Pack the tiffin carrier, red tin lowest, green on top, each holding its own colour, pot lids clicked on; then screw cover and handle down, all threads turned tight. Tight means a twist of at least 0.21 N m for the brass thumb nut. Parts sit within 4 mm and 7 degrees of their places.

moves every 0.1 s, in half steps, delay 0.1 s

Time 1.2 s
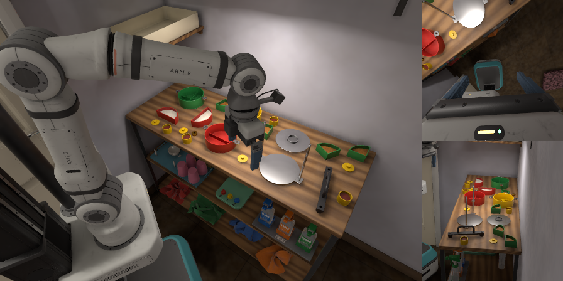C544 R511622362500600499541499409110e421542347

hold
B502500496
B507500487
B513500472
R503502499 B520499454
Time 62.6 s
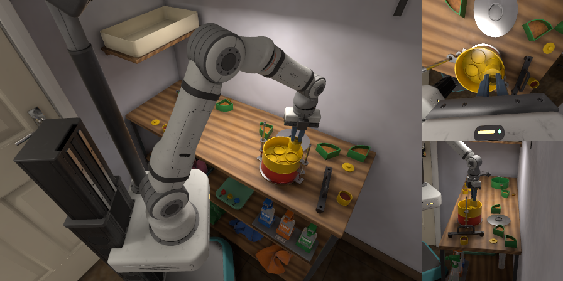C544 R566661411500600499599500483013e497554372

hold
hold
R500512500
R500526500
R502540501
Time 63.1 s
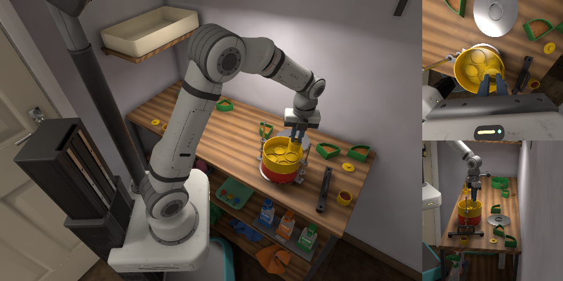C544 R566664411499600499599500483013e498554372

R502544501
R500544500
R498540499
R500528500
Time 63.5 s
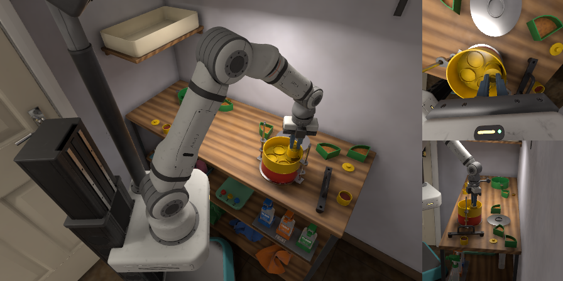C544 R566671411499600499599501483013e501556374

R500516500
R500506500
hold
R500500500
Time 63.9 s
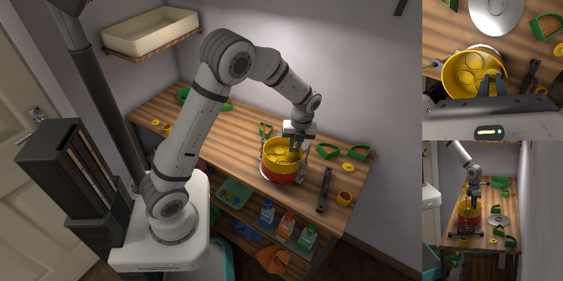C544 R566675411499600500599500483013e502558375

hold
hold
R500506500
R500512500500500500511
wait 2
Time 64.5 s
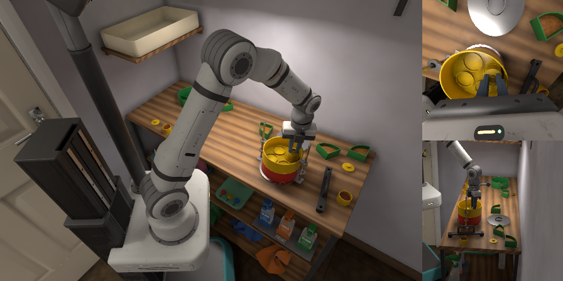C544 R566676411499600499599501483024e503558375

hold
R500498500
R500484500
R500468500
R504460500
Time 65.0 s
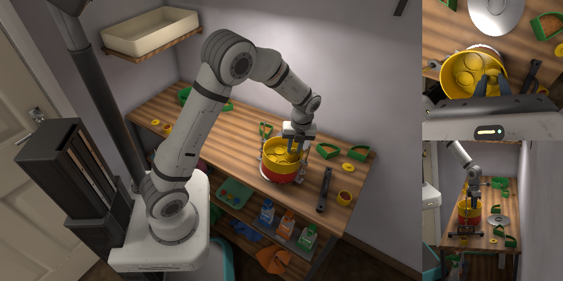C544 R566674411500600500599500483024e502557375

R513466499500500500503
R538478499
R563490497
R591506496
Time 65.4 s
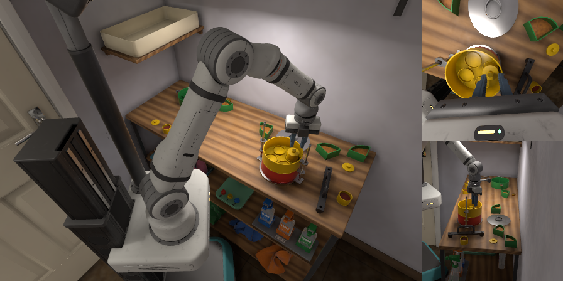C544 R569668411500600500599500483027e502557374

R613520496
R623534497
R624546495501500498500
R621554493
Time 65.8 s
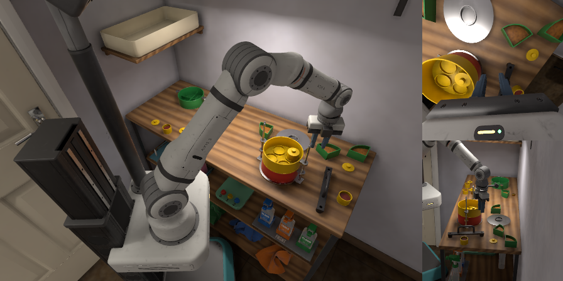C544 R594673410499600499599501483027e521573377

R617558496
R608560497
R593558497
R567548496
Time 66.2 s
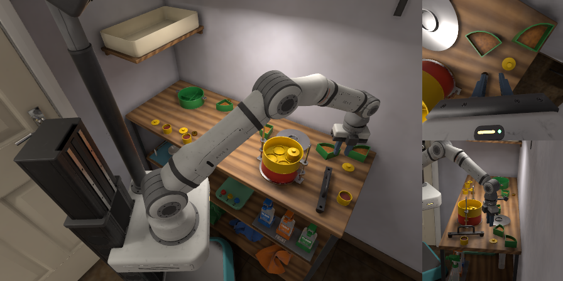C544 R614683409499600500599501483027e534589379

R544538499
R522526501
R509516500
R502506501
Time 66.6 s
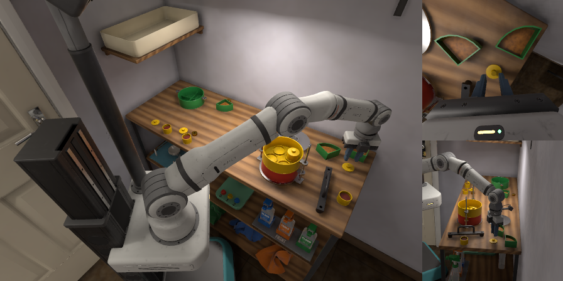C544 R625692409500600500599500483027e542603379

hold
R500500500
hold
R500502500
R499512497
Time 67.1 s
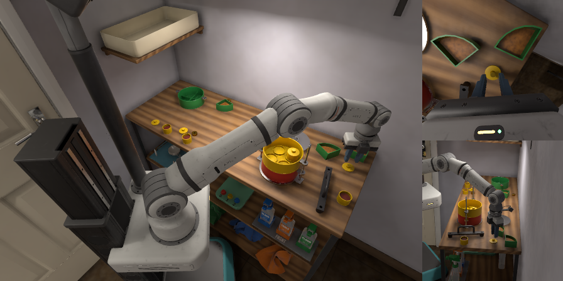C544 R625693409500600500599500483027e542604379

R499524493
R499532493
R500532496
R500526500
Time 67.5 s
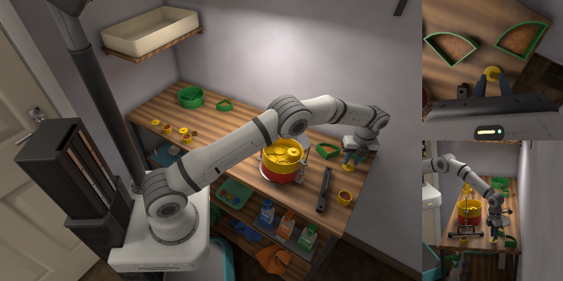C544 R625698408500600500599500483027e543606379

R500516500500500500473
hold
hold
R500500500
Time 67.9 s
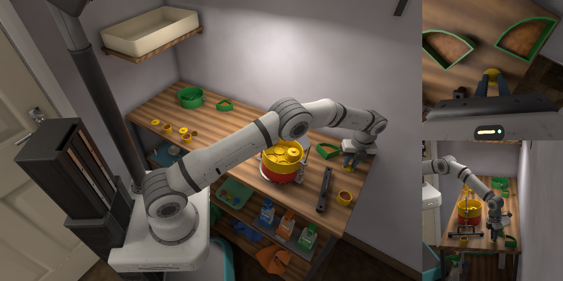C544 R625701408500600500599500483015e543607379

R500498500
R498488499
R495476496
R490472483
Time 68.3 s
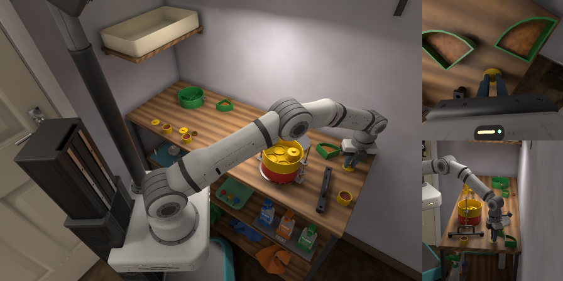C544 R625699407500600500599500483014e543605379

R483474464
R469474441
R458470421
R452468405
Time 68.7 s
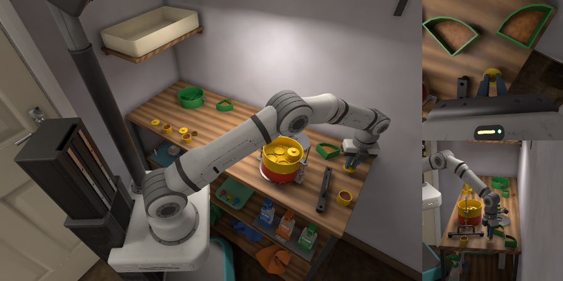C544 R621695401500600500599500483014e540597375

R449470402
R450474409
R456478420
R469484441
